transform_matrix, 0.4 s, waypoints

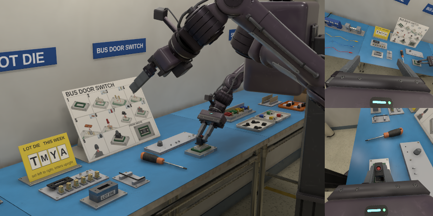R 360 -161 965, 18 72 -67, 97 -24 0, 23. L 255 462 1328, 73 -22 -64, -16 -97 16, 110. Base. Camera -199 1287 1510, 44 -86 -26, -89 -46 0
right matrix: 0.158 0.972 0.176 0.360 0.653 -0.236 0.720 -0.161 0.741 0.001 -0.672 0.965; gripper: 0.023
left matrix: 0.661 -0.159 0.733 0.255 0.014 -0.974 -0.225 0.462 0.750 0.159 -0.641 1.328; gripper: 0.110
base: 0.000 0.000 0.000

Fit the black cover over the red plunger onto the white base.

right matrix: 0.155 0.972 0.176 0.360 0.652 -0.235 0.721 -0.161 0.742 0.003 -0.670 0.957; gripper: 0.000
left matrix: 0.660 -0.160 0.734 0.256 0.014 -0.974 -0.225 0.462 0.751 0.159 -0.641 1.328
